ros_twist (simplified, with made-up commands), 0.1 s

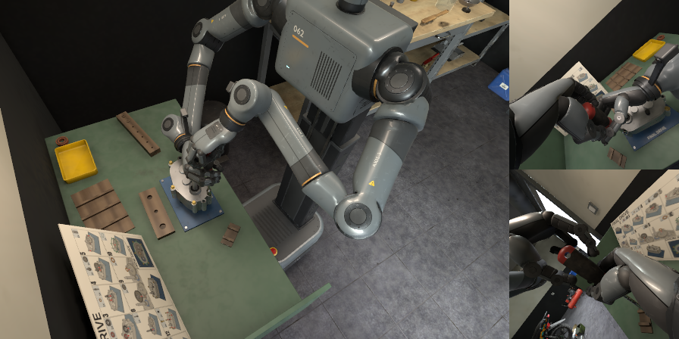R 419 -5 1089, -49 87 1, 87 49 -1, 4, tips 17 37 123, 24 57 125, 6 57 125, -14 57 121. L 433 -30 1139, 0 0 -100, -98 19 0, 41, tips 17 -18 123, 26 -75 124, 6 -75 124, -13 -40 66. Base. Camera 698 392 1807, -42 -39 -82, -77 62 10

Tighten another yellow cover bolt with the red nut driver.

right_twist: {linear: {x: 0.000, y: 0.000, z: 0.000}, angular: {x: 0.00, y: 0.00, z: 0.00}}
right_gripper: {position: 0.004}
right_thumb: {thumb_x: 0.000, thumb_y: 0.000, thumb_z: 0.000}
right_index: {index_x: 0.000, index_y: 0.000, index_z: 0.000}
right_middle: {middle_x: 0.000, middle_y: 0.000, middle_z: 0.000}
right_ring: {ring_x: 0.000, ring_y: 0.000, ring_z: 0.000}
left_twist: {linear: {x: 0.010, y: 0.003, z: 0.008}, angular: {x: 0.00, y: 0.00, z: 0.00}}
left_gripper: {position: 0.022}
left_thumb: {thumb_x: 0.000, thumb_y: -0.051, thumb_z: 0.000}
left_index: {index_x: 0.000, index_y: 0.050, index_z: 0.000}
left_middle: {middle_x: 0.000, middle_y: 0.050, middle_z: 0.000}
left_ring: {ring_x: 0.000, ring_y: 0.000, ring_z: 0.000}
cmd_vel: {linear: {x: 0.000, y: 0.000}, angular: {z: 0.00}}
